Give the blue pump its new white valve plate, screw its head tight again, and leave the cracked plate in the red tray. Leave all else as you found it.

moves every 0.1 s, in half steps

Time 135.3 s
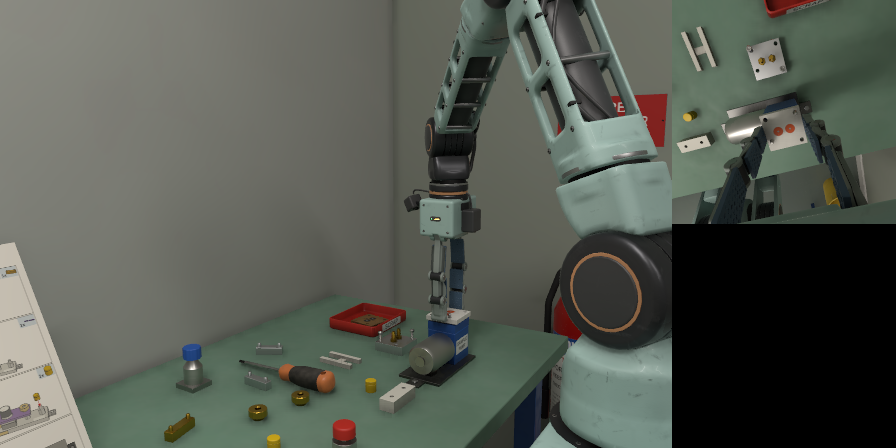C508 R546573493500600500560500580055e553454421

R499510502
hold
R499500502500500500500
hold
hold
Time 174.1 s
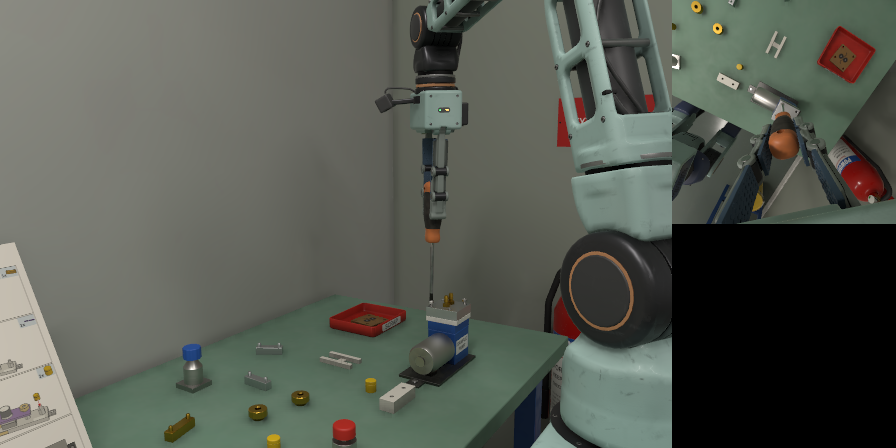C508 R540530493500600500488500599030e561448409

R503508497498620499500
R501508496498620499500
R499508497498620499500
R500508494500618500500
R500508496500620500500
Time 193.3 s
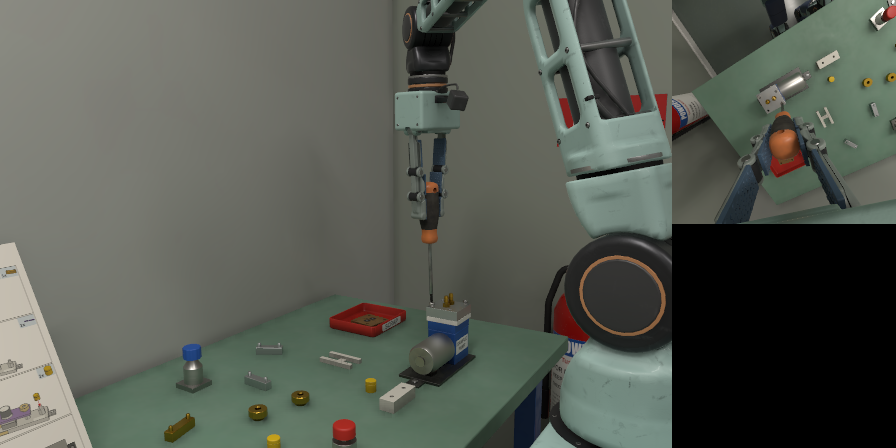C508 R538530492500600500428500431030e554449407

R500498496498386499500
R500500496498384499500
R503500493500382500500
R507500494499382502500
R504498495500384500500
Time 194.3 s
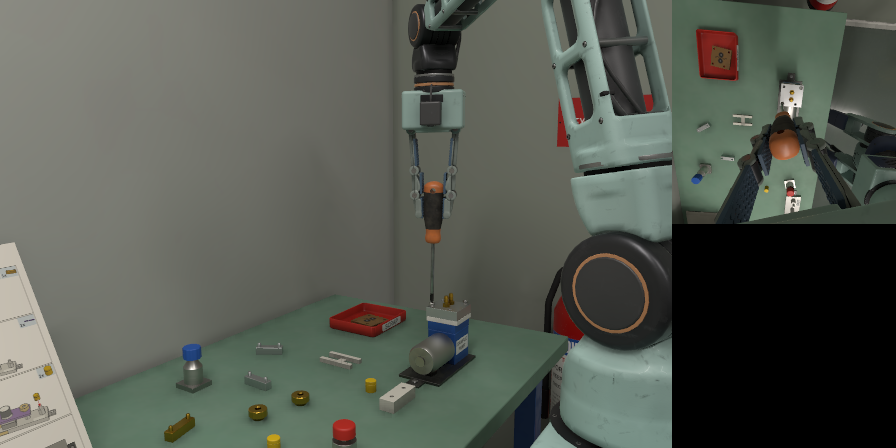C508 R539530491500600500596500472030e559448407

R505502504500382500500
R505500504500382500500
R505500504500382500500
R502500505500382500500
R502500507500384500500
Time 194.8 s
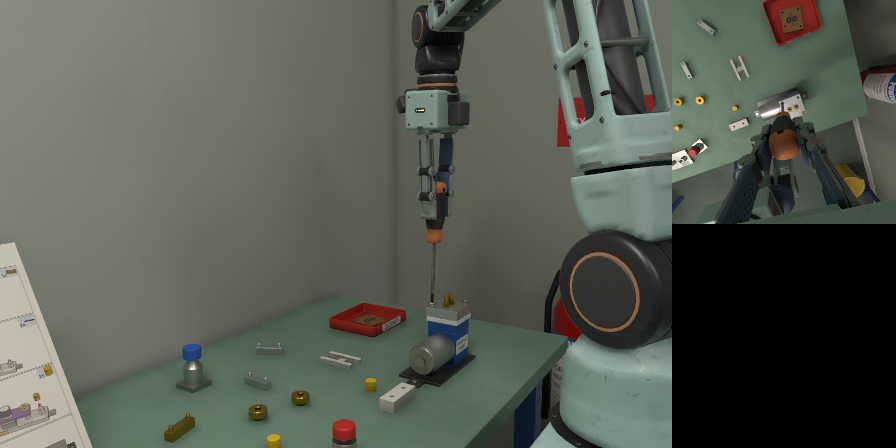C508 R541530492500600500559500581030e561448408

R498498506501382498500
R494500504501384498500
R496500505500384500500
R496500505500382500500
R497500503500392500500
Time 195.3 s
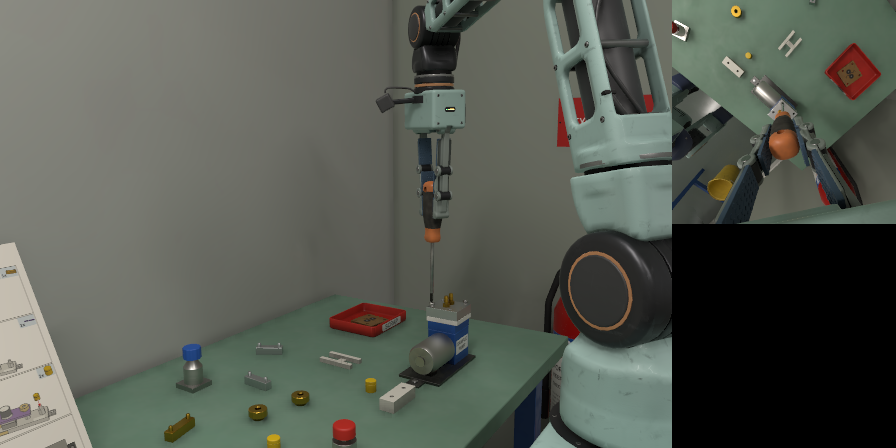C508 R540530493500600500453500589030e561448410

R497502501500434500500
R497506501500476500500
hold
hold
R500502500
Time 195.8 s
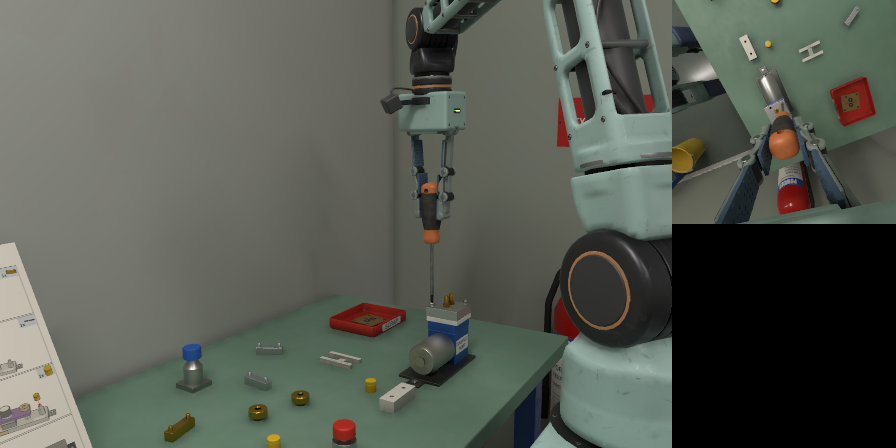C508 R539531494501600500429501571030e561449410

hold
R501502503499506502500
R504506501499542502500
R503508497502580501500
R504510495502596501500
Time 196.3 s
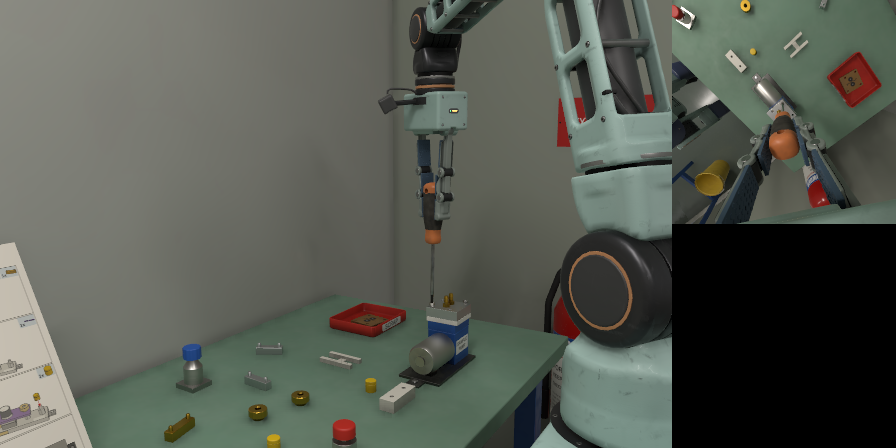C508 R540531493500600500462500593030e561448410

R501510496500600500500
R501510498500600500500
R501508496500600500500
R499508497500600500500
R499508497500600500500
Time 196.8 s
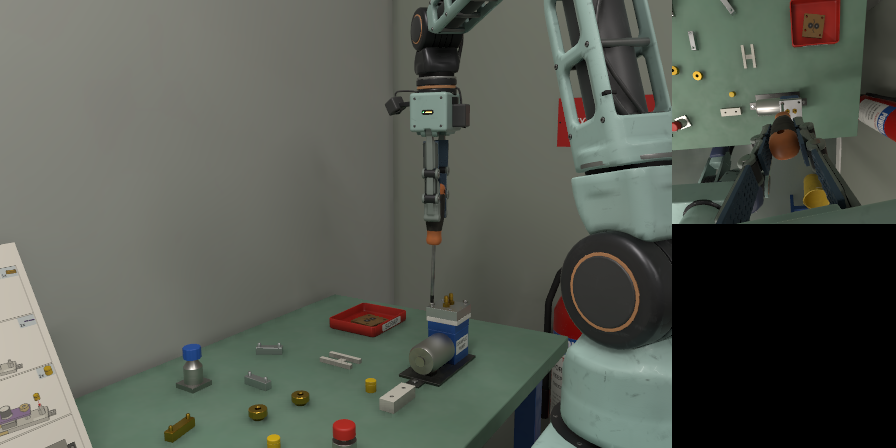C508 R541531492500600500552500585030e561448408

R497508497500600500500
R498508495502600501500
R498508495502602501500
R498506499499600502500
R498506499499600502500
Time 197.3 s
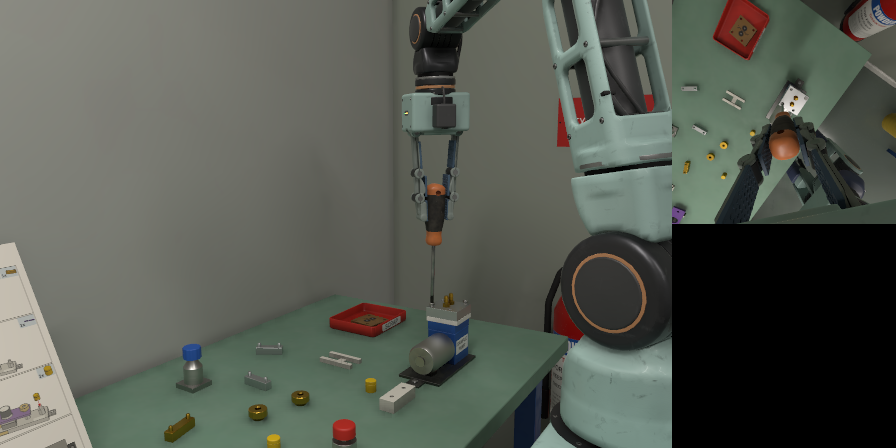C508 R540531491500600500600500508030e560448407

R494506500500602500500
R494506500500600500500
R493506502500600500500
R494506500502600501500
R496506500502602501500
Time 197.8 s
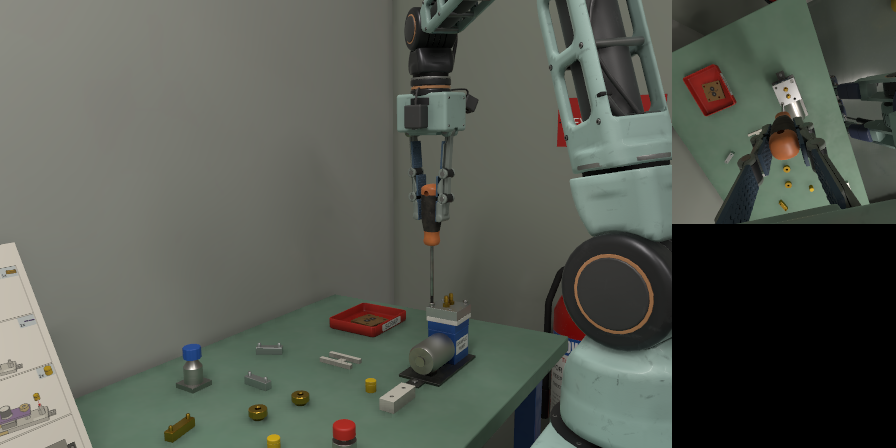C508 R538531491501600500565500424030e558448407

R497506501501600503500
R498506506499600502500
R496506505500602500500
R496506505500600500500
R498506506500600500500
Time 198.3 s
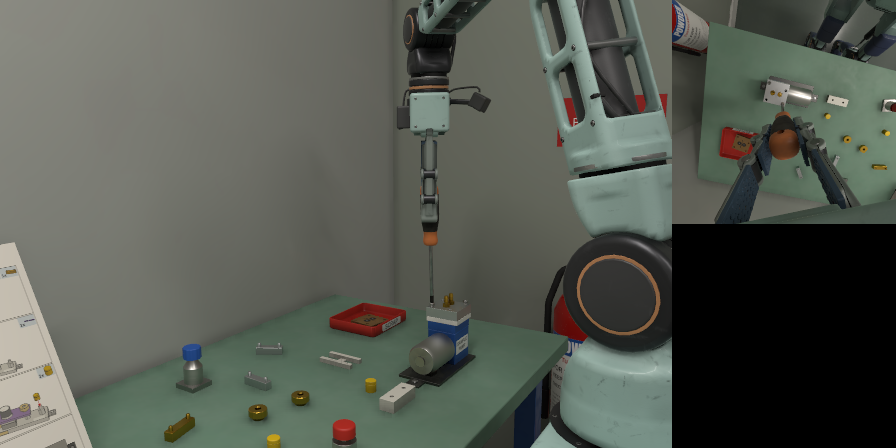C508 R538531492500600500478500403030e556449407

R497506507500600500500
R499506504502600501500
R500506504502592501500
R499506502502560501500
hold
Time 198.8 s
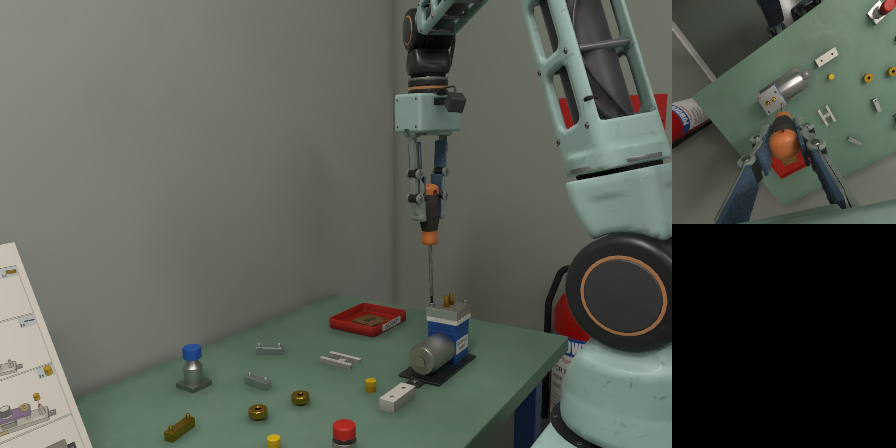C508 R538531493500600500419500441030e554449408

hold
hold
R501500503499500502500
R501496503499492502500
R498496499500452500500
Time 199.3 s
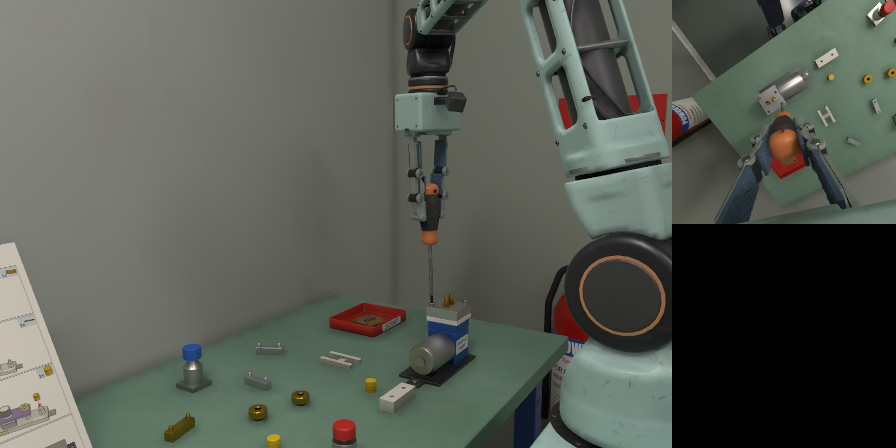C508 R538531493500600499423500436030e553449408

R498496493502408501500
R498498493500388500500
R500498496498382499500
R501498496498384499500
R507500494499382502500
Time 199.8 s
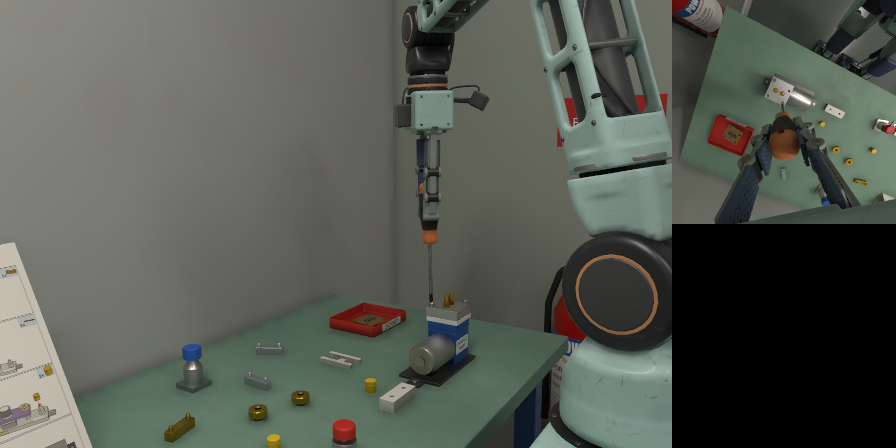C508 R538530491500600500518500402030e556448407

R508500495499384502500
R506500496500384500500
R503500499499382497500
R504500500499380497500
R508500501500384500500
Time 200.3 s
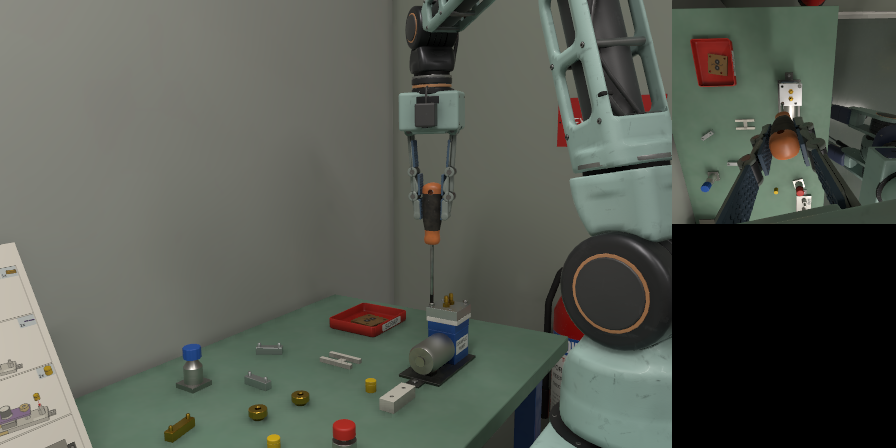C508 R539531491501600500592499462030e559448407

R508498501499382502500
R506498502500382500500
R504500506500382500500
R504502506500384500500
R504500506500382500500
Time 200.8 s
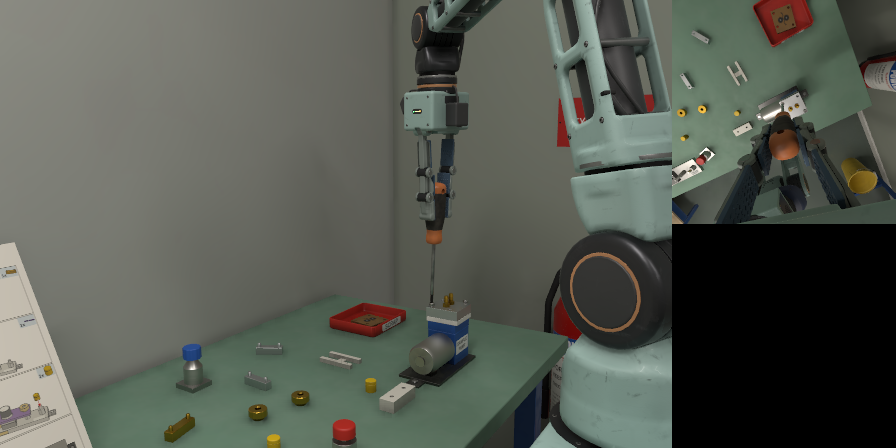C508 R541531492500600500568500574030e561448408

R500500504501382498500
R496500505501382498500
R497500507500384500500
R498498506500382500500
R497500503500384500500
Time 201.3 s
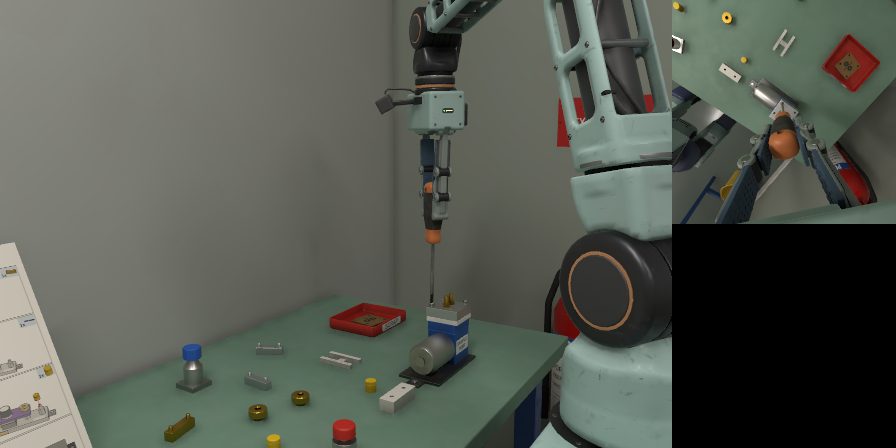C508 R540530493500600500464500593030e561448409

R495500502500390500500
R497504503500432500500
R499506502500476500500
hold
hold
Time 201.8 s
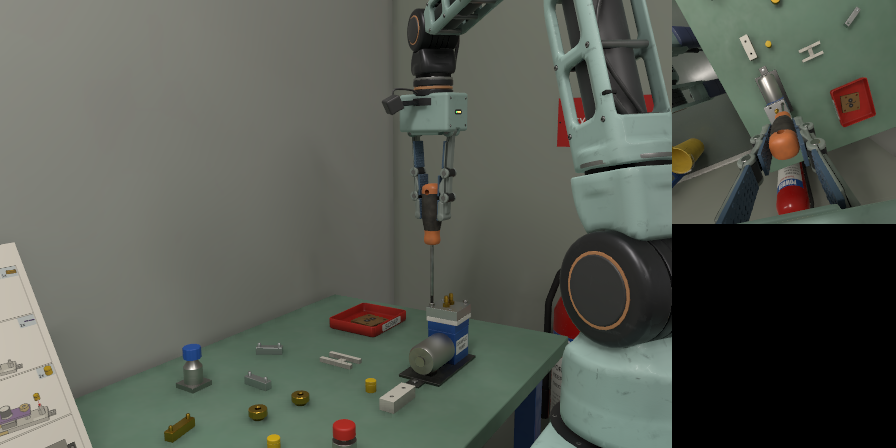C508 R540531494500600500429500571030e562449410

R500506500500542500500
R503510497502584501500
R504510495502600501500
R503510499500602500500
R501510498500600500500
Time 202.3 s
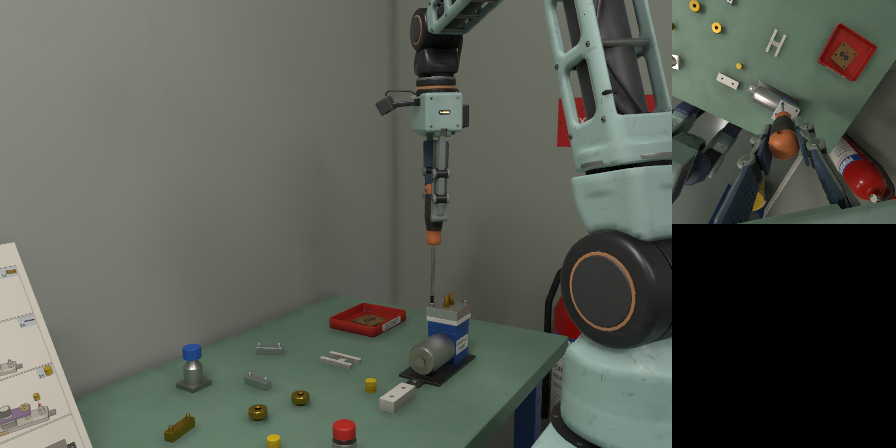C508 R541531493500600500498500600030e561448409

R500510496500602500500
R500510494502602501500
R501510498499600502500
R499510497499600502500
R497510497500602500500
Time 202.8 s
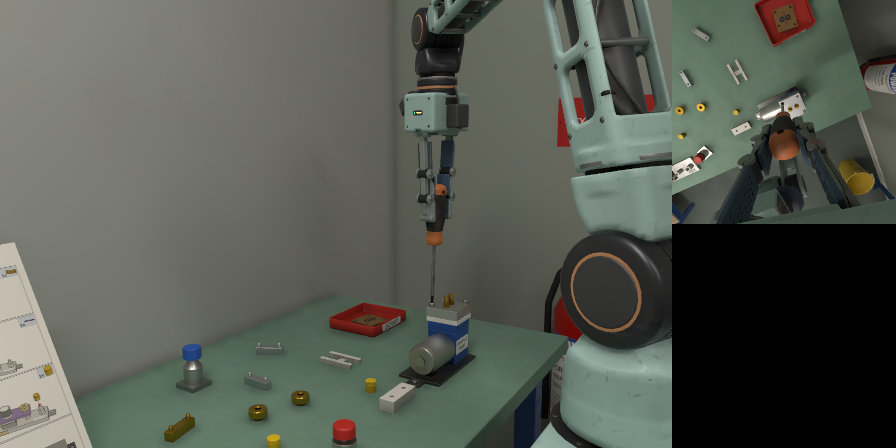C508 R541531491500600500580500560030e560448408

R497510497500602500500
R494510498500602500500
R494508498500602500500
R494508500500600500500
R494508498502600501500
